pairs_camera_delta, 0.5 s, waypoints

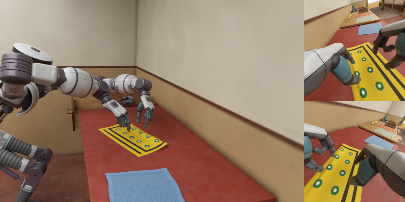R -155 146 1358, 22 87 44, 62 22 -75, 36, tips 21 19 153, 21 97 155, 9 54 93. L -60 131 1435, -29 96 5, -61 -23 76, 36, tips 21 -19 153, 21 -97 155, 9 -54 93. Base. Camera 1379, 4 -96 -26

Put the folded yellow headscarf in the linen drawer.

R: position x=+1 y=+58 z=+21 rotation rx=+0.5 ry=-0.4 rz=+0.8 thumb thumb_x=+0 thumb_y=-1 thumb_z=+0 index index_x=+0 index_y=+0 index_z=+0 middle middle_x=+0 middle_y=+0 middle_z=+0 | L: position x=+2 y=+58 z=+22 rotation rx=+0.0 ry=-0.2 rz=-0.1 grip=-1 thumb thumb_x=+0 thumb_y=-1 thumb_z=+1 index index_x=+0 index_y=+0 index_z=+0 middle middle_x=-1 middle_y=+0 middle_z=+0
